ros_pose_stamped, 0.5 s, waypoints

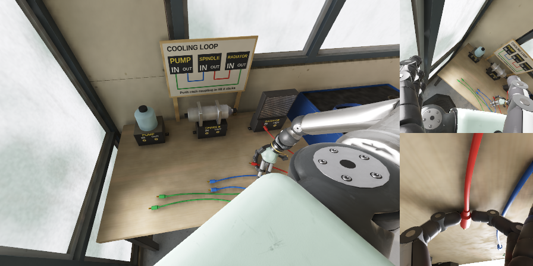R 276 -518 853, 19 33 -93, -79 61 6, 13, tips 0 -17 129, 23 101 131, 0 14 131, -23 103 129. L 185 227 1621, 77 -18 -61, 8 -92 37, 126, tips 0 76 145, 23 -74 147, 0 -74 147, -23 -74 147. Base. Head -36 49. Camera 113 -47 1568, 53 -39 -75, -59 -81 0
right_pose: {position: {x: 0.2757, y: -0.5177, z: 0.8531}, orientation: {x: -0.425, y: 0.884, z: 0.110, w: 0.159}}
right_gripper: {position: 0.0127}
right_thumb: {thumb_x: 0.0000, thumb_y: -0.0166, thumb_z: 0.1291}
right_index: {index_x: 0.0230, index_y: 0.1012, index_z: 0.1305}
right_middle: {middle_x: 0.0000, middle_y: 0.0138, middle_z: 0.1312}
right_ring: {ring_x: -0.0230, ring_y: 0.1027, ring_z: 0.1290}
left_pose: {position: {x: 0.1847, y: 0.2268, z: 1.6214}, orientation: {x: 0.891, y: 0.117, z: 0.410, w: 0.156}}
left_gripper: {position: 0.1261}
left_thumb: {thumb_x: 0.0000, thumb_y: 0.0757, thumb_z: 0.1449}
left_index: {index_x: 0.0230, index_y: -0.0741, index_z: 0.1465}
left_middle: {middle_x: 0.0000, middle_y: -0.0741, middle_z: 0.1465}
left_ring: {ring_x: -0.0230, ring_y: -0.0741, ring_z: 0.1465}
base: {forward: 0.0000, left: 0.0000, turn_left: 0.000}
head: {pan: -0.628, tilt: 0.849}

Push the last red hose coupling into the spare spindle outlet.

right_pose: {position: {x: 0.2750, y: -0.5176, z: 0.8516}, orientation: {x: -0.419, y: 0.888, z: 0.109, w: 0.158}}
right_gripper: {position: 0.0000}
right_thumb: {thumb_x: 0.0000, thumb_y: -0.0043, thumb_z: 0.1207}
right_index: {index_x: 0.0230, index_y: 0.0922, index_z: 0.1373}
right_middle: {middle_x: 0.0000, middle_y: -0.0066, middle_z: 0.1168}
right_ring: {ring_x: -0.0230, ring_y: 0.0931, ring_z: 0.1372}
left_pose: {position: {x: 0.1839, y: 0.2268, z: 1.6215}, orientation: {x: 0.891, y: 0.117, z: 0.410, w: 0.155}}
base: {forward: -0.0002, left: -0.0002, turn_left: 0.000}
